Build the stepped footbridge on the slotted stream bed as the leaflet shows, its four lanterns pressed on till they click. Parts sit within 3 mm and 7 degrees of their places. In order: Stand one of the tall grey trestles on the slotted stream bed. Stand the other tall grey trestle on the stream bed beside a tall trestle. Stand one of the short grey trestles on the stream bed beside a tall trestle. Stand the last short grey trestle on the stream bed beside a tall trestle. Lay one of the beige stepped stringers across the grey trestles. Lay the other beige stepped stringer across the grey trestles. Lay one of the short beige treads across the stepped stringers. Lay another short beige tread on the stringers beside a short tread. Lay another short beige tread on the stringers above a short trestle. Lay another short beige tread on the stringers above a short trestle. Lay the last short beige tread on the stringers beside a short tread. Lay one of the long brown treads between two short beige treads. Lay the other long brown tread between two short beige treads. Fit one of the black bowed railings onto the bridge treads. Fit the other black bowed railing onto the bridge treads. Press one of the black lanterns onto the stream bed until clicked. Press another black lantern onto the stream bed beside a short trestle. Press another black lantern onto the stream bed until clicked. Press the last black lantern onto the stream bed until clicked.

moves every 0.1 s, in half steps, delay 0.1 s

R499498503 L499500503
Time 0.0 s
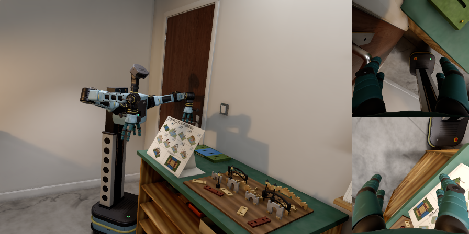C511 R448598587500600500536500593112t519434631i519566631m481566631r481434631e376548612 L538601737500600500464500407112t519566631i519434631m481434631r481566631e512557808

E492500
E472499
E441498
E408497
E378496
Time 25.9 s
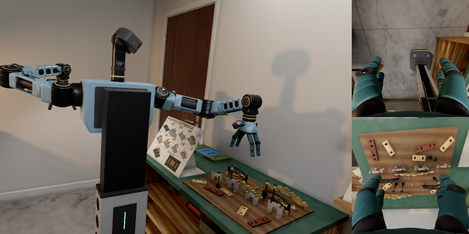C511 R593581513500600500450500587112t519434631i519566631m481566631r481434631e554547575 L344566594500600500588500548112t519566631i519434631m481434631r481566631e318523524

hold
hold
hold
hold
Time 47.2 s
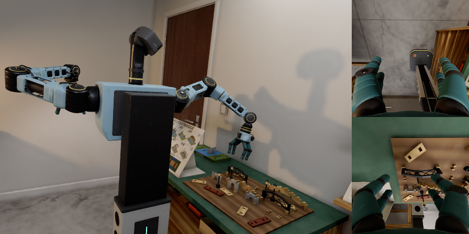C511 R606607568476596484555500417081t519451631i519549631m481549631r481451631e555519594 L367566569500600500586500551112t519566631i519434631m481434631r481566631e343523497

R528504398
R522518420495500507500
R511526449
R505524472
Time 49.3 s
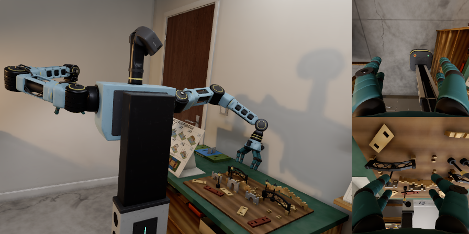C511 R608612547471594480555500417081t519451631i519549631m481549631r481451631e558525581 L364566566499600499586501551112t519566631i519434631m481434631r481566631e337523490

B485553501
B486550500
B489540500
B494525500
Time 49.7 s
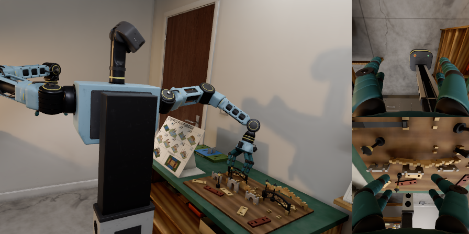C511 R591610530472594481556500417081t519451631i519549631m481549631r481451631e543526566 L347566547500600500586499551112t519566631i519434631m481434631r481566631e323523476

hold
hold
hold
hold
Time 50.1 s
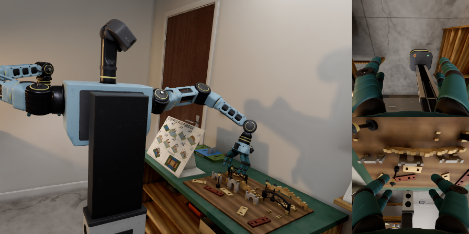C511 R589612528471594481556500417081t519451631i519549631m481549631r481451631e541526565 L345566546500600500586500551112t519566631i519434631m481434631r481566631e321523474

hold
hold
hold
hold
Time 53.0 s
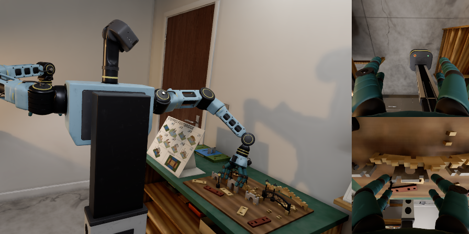C511 R587627526471594480555500416076t519454631i519546631m481546631r481454631e545531560 L345566546500600500586500551112t519566631i519434631m481434631r481566631e321523474

Rt500507500i500494500m500494500r500506500
Rt500504500i500493500m500493500r500507500
Rt500508499i500486499m500488499r500513499
Rt500513499i500478498m500480498r500520498
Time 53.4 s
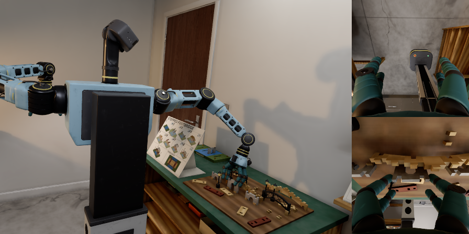C511 R587627526471594480555500416066t519459631i519542631m481537631r481463631e545531560 L345566546500600500586500551112t519566631i519434631m481434631r481566631e321523474

Rt500513499
Rt500518498i500474496m500484497r500516497
R500496497t500515499i500479497m500494499r500505499
R500482497t500512499i500483498m500503500r500497500
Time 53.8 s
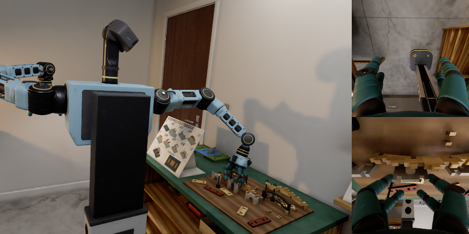C511 R587627526471594480555500416064t519461631i519541631m481519629r481481629e545531560 L345566546500600500586500551112t519566631i519434631m481434631r481566631e321523474

R500464497t500509500i500486499m500509502r500491502
R500438497t500508500i500488499m500510502r500490502
R500418497t500507500i500490500m500509502r500491502
R500404497502500501500t500506500i500491500m500507501r500493501
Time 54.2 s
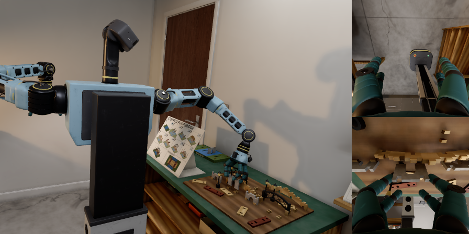C511 R587619526471594480555500416065t519460631i519541631m481528631r481472631e543528563 L345566546500600500586500551112t519566631i519434631m481434631r481566631e321523474

R500400497m500504500r500496500
R500408497t500509499i500485499m500497499r500503499
R500424497t500513499i500479498m500490498r500510498
R500446497t500517498i500474496m500485497r500515497
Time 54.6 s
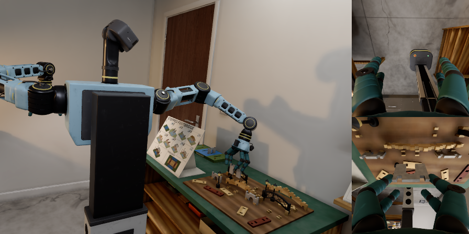C511 R587603526471594481555500416064t519461631i519542631m481526630r481474630e539523566 L345566546500600500586500551112t519566631i519434631m481434631r481566631e321523474

R498464496t500515498i500476497m500490498r500510498
R500480497t500512499i500481498m500499500r500501500
Rt500509500i500484499m500507502r500493502
Rt500507500i500487499m500510502r500490502
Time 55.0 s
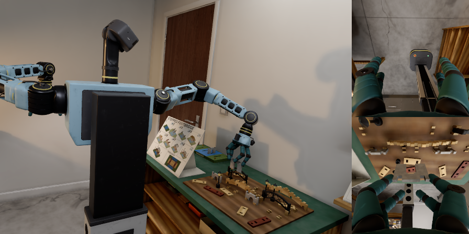C511 R587599526470594481555500416064t519461631i519542631m481522629r481478629e538522567 L345566546500600500586500551112t519566631i519434631m481434631r481566631e321523474

Rt500506499i500489499m500509501r500491501
R498498496t500506500i500491500m500507501r500493501
Rm500505501r500495501
Rt500508500i500486499m500499500r500501500
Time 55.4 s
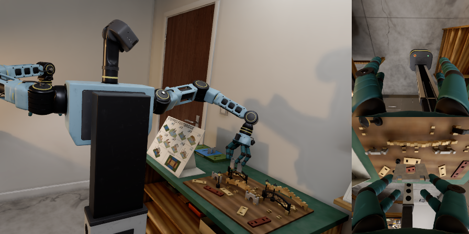C511 R587599526470594481555500416065t519460631i519542631m481531631r481469631e538522567 L345566546500600500586500551112t519566631i519434631m481434631r481566631e321523474

Rt500512499i500481498m500492499r500508499
Rt500517498i500473496m500485497r500515497 B503498500
Rt500516498i500475496m500489497r500512497 B511493500
Rt500512498i500480497m500498499r500502499 B522485500
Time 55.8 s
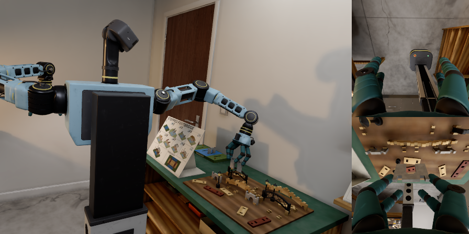C511 R587599527470594481555501416064t519461631i519542631m481520629r481480629e538522569 L345566547500600500586500551112t519566631i519434631m481434631r481566631e322523476

Rt500509499i500484498m500506501r500494501 B533477500
Rt500507499i500487499m500509502r500490502 B543470500
Rt500506500i500489500m500509502r500490502 B550466500
Rt500506500i500490500m500508501r500492501 B553464500
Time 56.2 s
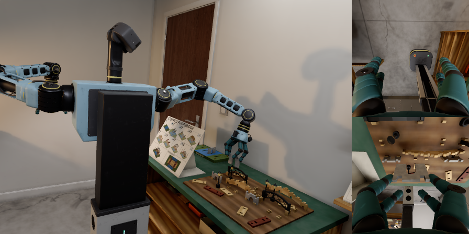C511 R588599547470594481555501416065t519460631i519542631m481527630r481473630e540522589 L346566567500600500586500551112t519566631i519434631m481434631r481566631e323523496

Rt500505500i500491500m500506501r500494501 B553464500
Rt500507500i500489499m500502500r500498500 B550466501
Rt500510499i500483498m500495499r500505499 B545470501
Rt500514499i500477497m500488498r500512498 B536475500
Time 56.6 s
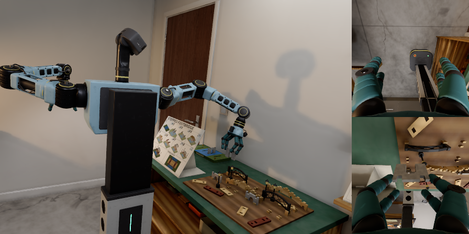C511 R590599574470593481555500417065t519460631i519542631m481531631r481469631e541522614 L348566593500600500586500551112t519566631i519434631m481434631r481566631e324523520

Rt500516498i500475496m500486497r500514497 B525482500
Rt500514499i500478498m500493499r500508499 B513491500
Rt500511499i500483498m500502500r500498500
Rt500509500i500486499m500508502r500492502
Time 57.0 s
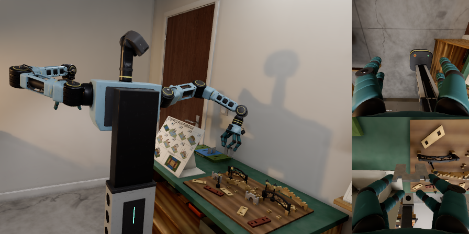C511 R591599582470593481555500416064t519461631i519541631m481520629r481480629e542522622 L349566601500600500586500551112t519566631i519434631m481434631r481566631e325523528

Rt500507500i500488500m500510502r500490502
Rt500506500i500490500m500509502r500492502
Rt500506500i500491500m500507501r500493501
hold
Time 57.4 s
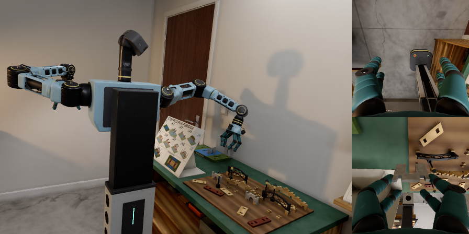C511 R590599581470594481555500416065t519460631i519542631m481531631r481470631e542522622 L348566600500600500586500551112t519566631i519434631m481434631r481566631e325523529

Rt500509499i500485499m500497499r500503499
Rt500513499i500479498m500490498r500510498
Rt500516498i500474496m500485497r500515497
Rt500515498i500476497m500490498r500510498
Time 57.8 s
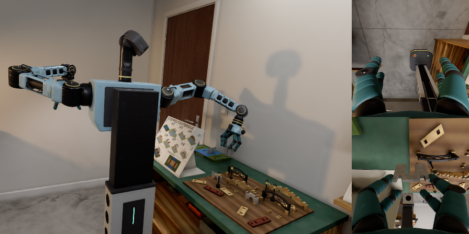C511 R590599581470594481555500416064t519461631i519542631m481524630r481476630e542522622 L348566600500600500586500551112t519566631i519434631m481434631r481566631e325523528

Rt500512499i500481498m500499500r500501500
Rt500509499i500484498m500506501r500493501
Rt500507500i500487499m500509502r500491502
R498500506500506500500t500506500i500489500m500509502r500491502
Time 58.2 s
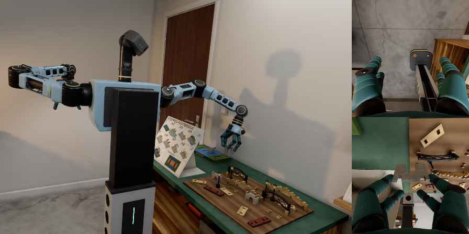C511 R590599581470594481555500416065t519461631i519542631m481525630r481475630e542522622 L348566601500600500586500551112t519566631i519434631m481434631r481566631e325523529

R494500523500514500500t500505500i500490500m500508501r500493501
R490504549500524500500i500491500r500494501
R484504570500534500500t500506500i500489500m500502500r500498500
R483506586500542500500t500510499i500483498m500495499r500505499
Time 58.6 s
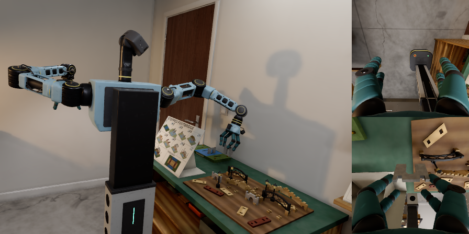C511 R589600590468593485543500410065t519460631i519542631m481531631r481468631e540521623 L348566601500600500586500551112t519566631i519434631m481434631r481566631e325523529

R481506592500546500500t500514498i500477497m500488498r500512497
R480508597501548498500t500517498i500473496m500485497r500515497
R480508597501548498500t500515498i500477497m500491498r500509498
R480506597503548500500t500511499i500481498m500501500r500499500
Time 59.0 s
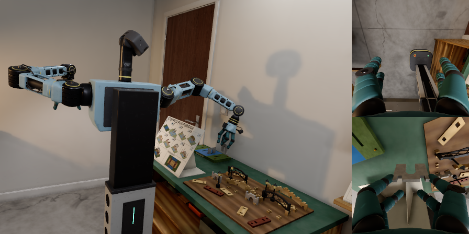C511 R586601604466594492521500402064t519461631i519542631m481519628r481481628e537519626 L348566601500600500586500551112t519566631i519434631m481434631r481566631e325523529

R480506597502548501500t500509500i500485499m500508502r500492502
R479506598502550501500t500507500i500487499m500510502r500490502
R479508598500550500500t500506500i500489500m500509502r500491502
R479506598500548500500t500506500i500491500m500507501r500493501
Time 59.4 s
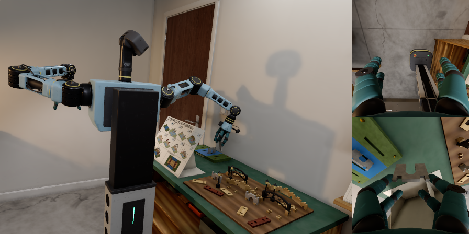C511 R583603620465594502494500400065t519460631i519542631m481528630r481472630e534518628 L348566601500600500586500551112t519566631i519434631m481434631r481566631e325523529

R480506597500548500500i500492500m500506501r500494501
R480506597503548500500t500508500i500486499m500499500r500501500
R480506597503548500500t500512499i500481498m500492499r500508499
R478508597503548500500t500516498i500474496m500485497r500515497
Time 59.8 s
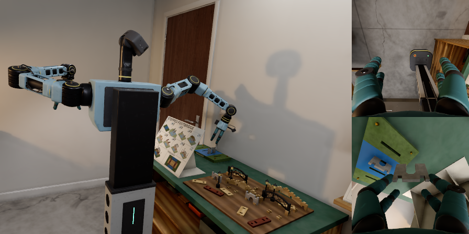C511 R580604637467594511467500406065t519461631i519542631m481529631r481471631e531517630 L348566601500600500586500551112t519566631i519434631m481434631r481566631e325523528

R478506597500548500500
R479508595500550500500t500513499i500479498m500497499r500503499
R479506598500550500500t500510499i500483499m500505501r500495501
R480508597500550500500t500508499i500486499m500510502r500490502
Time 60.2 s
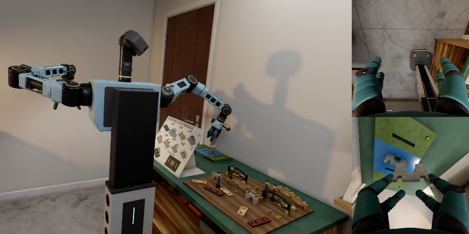C511 R576606653471594519443499418064t519461631i519542631m481521629r481479629e527516632 L348566601500600500586500551112t519566631i519434631m481434631r481566631e325523528

R479510598501548498500t500506499i500488499m500510501r500490501
R478520593501546498500t500505500i500490500m500508501r500492501
R479532588501544498500i500491500m500506501r500494501
R484546570502536501500t500507500i500489499m500502500r500498500
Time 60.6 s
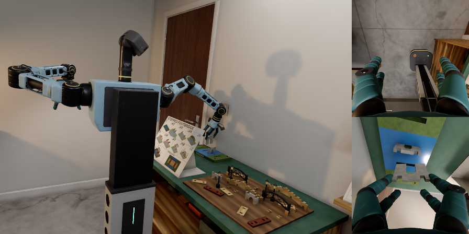C511 R573609669478594526424499436065t519460631i519542631m481531631r481469631e523518635 L348566601500600500586500551112t519566631i519434631m481434631r481566631e325523528

R491554547502526501500t500511499i500483498m500495499r500505499
R495552524t500515499i500476497m500488498r500513498
R499544509t500517498i500474496m500486497r500515497
R497532500t500515498i500477497m500492498r500508498
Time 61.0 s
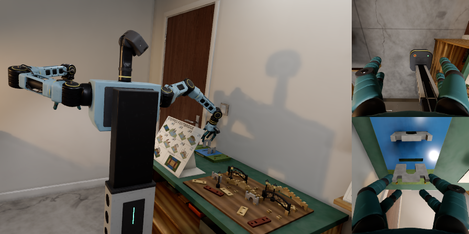C511 R572617676480594528417499445064t519461631i519541631m481522629r481478629e524524636 L349566601500600500586500551112t519566631i519434631m481434631r481566631e325523528

R498522499t500511499i500482498m500501500r500498500
R498514496t500509499i500485499m500508502r500492502
Rt500507499i500488499m500510502r500490502
Rt500506500i500489500m500509502r500491502
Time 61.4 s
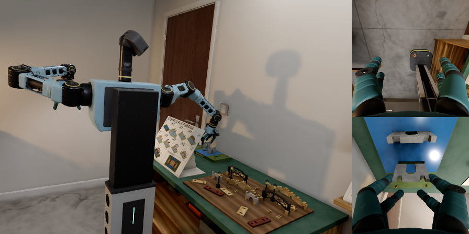C511 R572621676480594529417499445065t519461631i519542631m481525630r481475630e525525636 L348566601500600500586500551112t519566631i519434631m481434631r481566631e325523528

Rt500506500i500491500m500507501r500493501
R500498497t500505500i500492500m500505501r500494501
Rt500507500i500487499m500500499r500499500
Rt500511499i500482498m500493499r500507499
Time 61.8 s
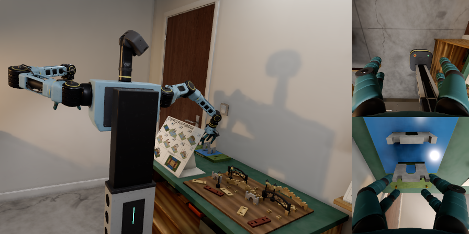C511 R572621676480594529417499445065t519460631i519542631m481532631r481468631e525525636 L348566601500600500586500551112t519566631i519434631m481434631r481566631e325523528

Rt500515498i500475496m500486497r500514497
Rt500516498i500475496m500487497r500514497
Rt500513499i500479498m500495499r500505499
R500498497t500510499i500483499m500504501r500496501
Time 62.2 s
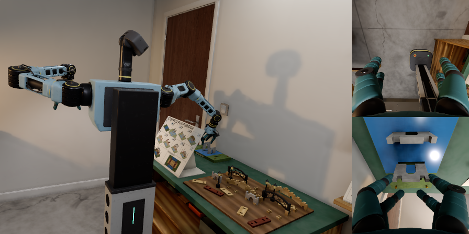C511 R572621676480594529417499445064t519461631i519541631m481519628r481481629e525526636 L348566601500600500586500551112t519566631i519434631m481434631r481566631e325523528

Rt500508500i500486499m500509502r500491502
Rt500507500i500488500m500510502r500490502
Rt500506500i500490499m500508501r500492501
R498502499t500505500i500491500m500507501r500494501
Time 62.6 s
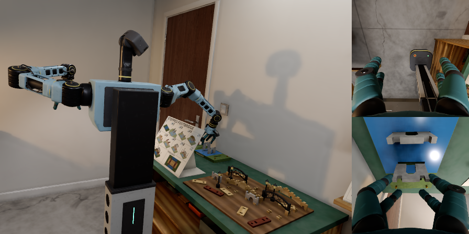C511 R572621676480594529417499445065t519460631i519542631m481530630r481470631e525526636 L348566601500600500586500551112t519566631i519434631m481434631r481566631e325523528

R497506498t500506499i500490499m500503500r500497500
R496510499t500510499i500484498m500496499r500504499
R497512498502500501500t500514499i500478498m500489498r500511498
R497514498t500516498i500475496m500487497r500513497
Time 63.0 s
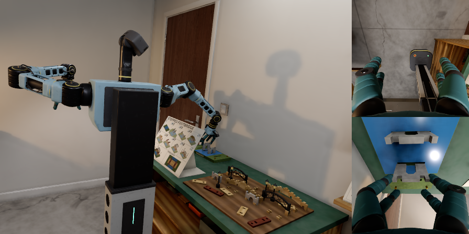C511 R572623676480594529417499445064t519461631i519542631m481528630r481473630e525526636 L348566601500600500586500551112t519566631i519434631m481434631r481566631e325523528

R500514497t500513499i500479498m500494499r500506499
R500514497t500510500i500484499m500502501r500497501
R500512497t500507500i500487499m500508502r500492502
R500512497t500506500i500489500m500509502r500491502
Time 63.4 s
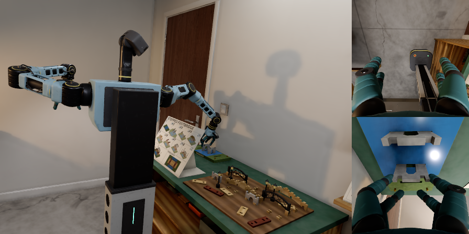C511 R572625676480593529417499445065t519461631i519542631m481526630r481474630e527528635 L348566601500600500586500551112t519566631i519434631m481434631r481566631e325523528

R498510499t500506500i500490500m500508501r500492501
R500506497t500505500i500491500m500506501
Rt500506500i500489500m500502500r500498500
R500502497t500509499i500483499m500495499r500505499
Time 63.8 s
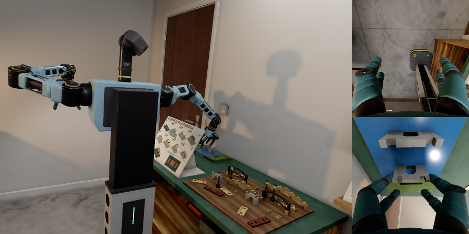C511 R571626676480593529417499445065t518461631i519542631m481531631r481469631e527529635 L348566600500600500586500551112t519566631i519434631m481434631r481566631e325523528

Rt500514498i500477497m500489498r500511498
Rt500516498i500474496m500486497r500514497
Rt500513499i500479498m500494499r500506499
R500498497t500510500i500483499m500502501r500497501
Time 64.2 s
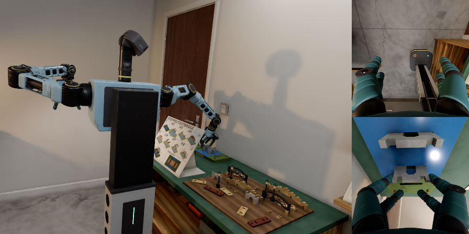C511 R572626676480593529417499445064t518461631i519542631m481520629r481480629e527529635 L348566601500600500586500551112t519566631i519434631m481434631r481566631e325523528

Rt500510499m500505501
hold
Rr500498500
R500498497
hold
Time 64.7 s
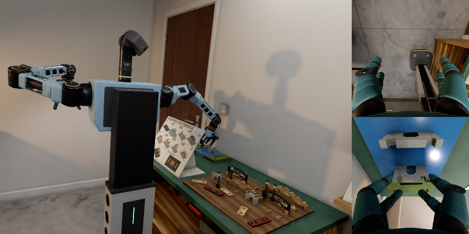C511 R572626676480593529417499445067t518460631i519543631m481525630r481475630e527529635 L348566601500600500586500551112t519566631i519434631m481434631r481566631e325523528

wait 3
Rt500505500i500491500
Rt500501500i500499500
Rt500498500i500502500m500502500r500498500
Rt500496500i500504500m500504500r500496500
Rt500491500i500509500m500515501r500485501
Rt500488500i500512500m500521501r500479501
Rt500494500i500506500m500519501r500481501
Rt500499500i500499500
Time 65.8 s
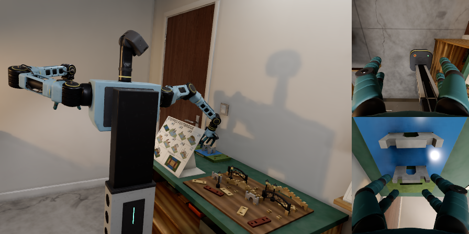C511 R572626676480593529417499445086t518450631i519552631m481540631r481459631e527529635 L348566601500600500586500551112t519566631i519434631m481434631r481566631e325523528

hold
hold
R500492497i500498500
R498478499m500501500
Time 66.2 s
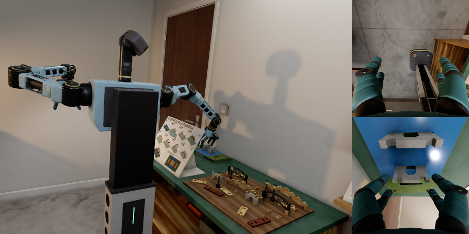C511 R572626676480593529417499445083t518450631i519550631m481548631r481452631e527529635 L348566601500600500586500551112t519566631i519434631m481434631r481566631e325523528

R498464499
R498456499
R500458497
R500466497
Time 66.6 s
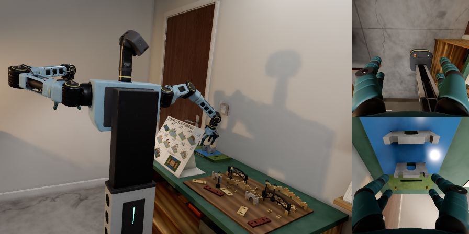C511 R572621676480593529417499445082t518450631i519549631m481549631r481451631e525525636 L348566601500600500586500551112t519566631i519434631m481434631r481566631e325523528

R500478497
hold
R500494497
hold
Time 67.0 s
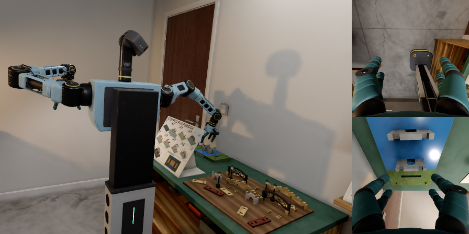C511 R572618676480593529417499445082t518450631i519549631m481549631r481451631e524524636 L348566601500600500586500551112t519566631i519434631m481434631r481566631e325523528

hold
hold
hold
R504498473498500499500t500505500i500496500m500495500r500504500
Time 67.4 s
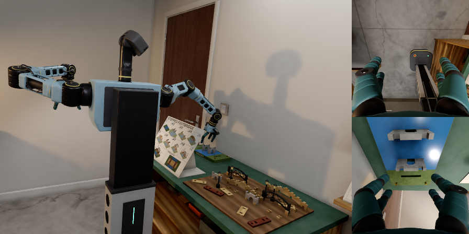C511 R572618676480593529417499445082t518450631i519549631m481549631r481451631e524523636 L348566601500600500586500551112t519566631i519434631m481434631r481566631e325523528

R510496448497500498500t500512500i500489500m500488500r500511500
R516496413493500495500t500512500i500489500m500488500r500511500
R521496387492500494500t500512500i500489500m500488500r500511500
R524496370490500493500t500512500i500488500m500488500r500512500
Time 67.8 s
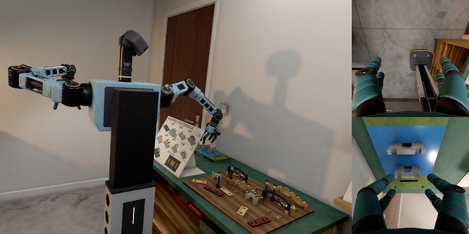C511 R574618665482595527417499445059t518463631i519539631m481537631r481462631e524520635 L348566601500600500586500551112t519566631i519434631m481434631r481566631e325523528

R525496361490500493500t500512500i500488500m500488500r500512500
R525494358489500495500t500512500i500488500m500488500r500512500
R522494359489500495500t500511500i500487500m500488500r500513500
R519496356487500494500t500505500i500492500m500494500r500506500
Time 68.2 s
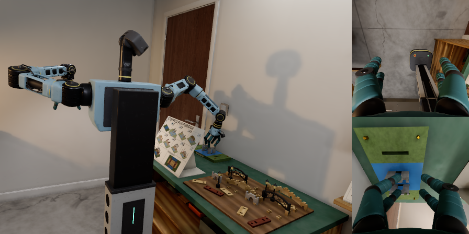C511 R578617643485596522417500445031t518478631i519525631m481523631r481476631e526518633 L348566601500600500586500551112t519566631i519434631m481434631r481566631e325523528

R515496356489500492500t500504500i500494500m500495500r500506500
R510496355489500492500t500503499i500496499m500496499r500504499
R506496357490500493500t500507498i500491497m500490497r500510497
R502496356489500495500t500501500i500498500m500499500r500502500
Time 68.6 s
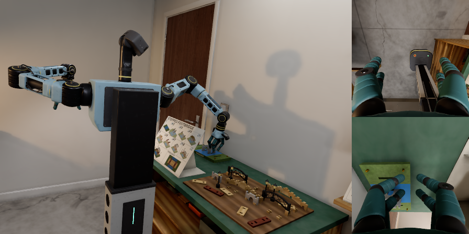C511 R580617620489598517416500445018t518483630i519518631m481517630r481483631e528517632 L348566601500600500586500551112t519566631i519434631m481434631r481566631e325523529

R499496357487500494500
R493496358487500494500t500497501r500497501
R486496357487500494500
R479496357489500495500
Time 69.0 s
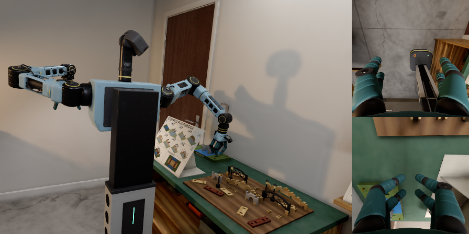C511 R580616597493599511416500445019t518482631i519517631m481518631r481482631e533519629 L348566601500600500586500551112t519566631i519434631m481434631r481566631e325523529

R475496359490500493500
R472496360490500493500
R471496361489500492500
R472502367487500494500
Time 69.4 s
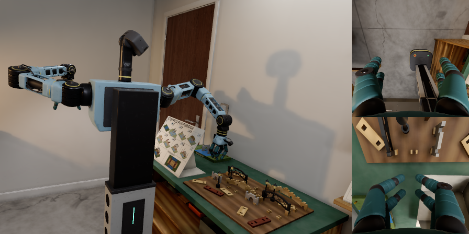C511 R576616575497600505416500445019t518482631i519518631m481518631r481482631e539523625 L348566601500600500586500551112t519566631i519434631m481434631r481566631e325523529

R475512377489500495500
R480528404492500497500
R486542434
R491542464497500498500
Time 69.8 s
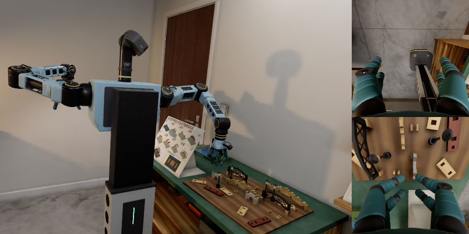C511 R572620557499600501416500445019t518482631i519518631m481518631r481482631e546528619 L348566600500600500586500551112t519566631i519434631m481434631r481566631e325523529

R496534485
R499520494
hold
hold
